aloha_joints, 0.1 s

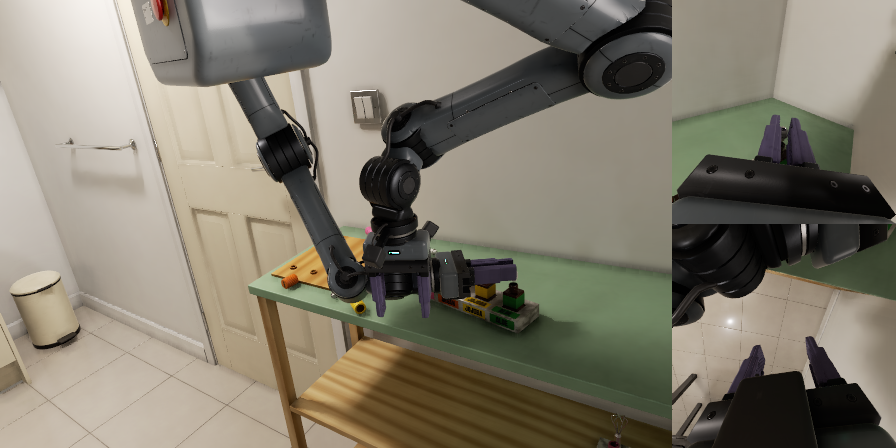R joints 61 23 -124 124 -65 -47 143, 150 -120 123, 0 0 -100, 71 -71 0, 60. L joints 18 -1 -109 46 67 0 -128, 379 -126 105, 82 -57 -1, -57 -82 0, 14. Torso joints 657. Base. Camera -231 -683 538, 42 83 -36, 86 -50 -14
[0.313, -0.015, -1.910, 0.799, 1.171, -0.004, -2.240, 0.15, 1.058, 0.408, -2.164, 2.169, -1.137, -0.827, 2.504, 0.64, 0.657, 0.000, 0.000, 0.000]

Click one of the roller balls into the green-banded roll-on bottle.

[0.301, -0.029, -1.902, 0.757, 1.170, 0.014, -2.222, 0.00, 1.058, 0.408, -2.164, 2.170, -1.137, -0.827, 2.504, 0.64, 0.657, 0.000, 0.000, 0.000]
